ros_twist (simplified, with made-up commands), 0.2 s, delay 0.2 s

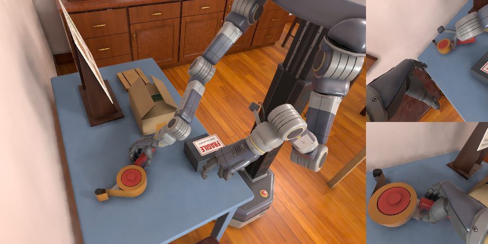R 641 -1 32, 34 22 -91, 53 -85 0, 46, tips 15 17 125, 21 78 126, 4 78 126, -12 78 121, -27 80 109. L 458 263 233, 0 0 -100, -97 26 0, 96, tips 16 13 123, 24 -106 124, 6 -106 125, -10 -40 66, -21 -39 59. Base. Camera 772 525 825, -36 -60 -72, -89 45 7

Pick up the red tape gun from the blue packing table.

right_twist: {linear: {x: 0.002, y: 0.002, z: -0.001}, angular: {x: 0.00, y: 0.00, z: 0.00}}
right_gripper: {position: 0.040}
right_thumb: {thumb_x: -0.001, thumb_y: 0.027, thumb_z: 0.000}
right_index: {index_x: 0.000, index_y: -0.030, index_z: 0.000}
right_middle: {middle_x: 0.000, middle_y: -0.025, middle_z: 0.000}
right_ring: {ring_x: -0.005, ring_y: -0.019, ring_z: 0.000}
right_little: {little_x: 0.000, little_y: -0.019, little_z: 0.000}
left_twist: {linear: {x: 0.000, y: 0.000, z: 0.000}, angular: {x: 0.00, y: 0.00, z: 0.00}}
left_gripper: {position: 0.096}
left_thumb: {thumb_x: 0.000, thumb_y: 0.000, thumb_z: 0.000}
left_index: {index_x: 0.000, index_y: 0.000, index_z: 0.000}
left_middle: {middle_x: 0.000, middle_y: 0.000, middle_z: 0.000}
left_ring: {ring_x: 0.000, ring_y: 0.000, ring_z: 0.000}
left_little: {little_x: 0.000, little_y: 0.000, little_z: 0.000}
cmd_vel: {linear: {x: 0.000, y: 0.000}, angular: {z: 0.00}}
